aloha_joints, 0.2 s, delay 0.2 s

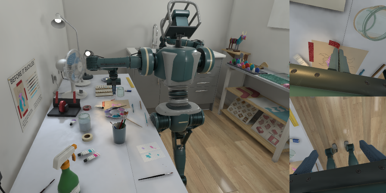R joints 98 20 -85 87 -83 98 -113, 478 -52 266, 0 0 -100, 0 -100 0, 110. L joints 80 88 -102 119 81 -75 29, 308 399 66, -8 0 -100, -6 -100 0, 1. Torso joints 350. Base. Camera -1113 500 685, 88 -22 -42, -23 -97 3
[1.396, 1.534, -1.784, 2.085, 1.414, -1.309, 0.512, 0.01, 1.715, 0.354, -1.485, 1.510, -1.442, 1.713, -1.970, 1.00, 0.350, 0.000, 0.000, 0.000]

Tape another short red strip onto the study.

[1.343, 1.507, -1.815, 2.128, 1.325, -1.226, 0.560, 0.00, 1.715, 0.354, -1.485, 1.510, -1.442, 1.713, -1.970, 1.00, 0.350, 0.000, 0.000, 0.000]
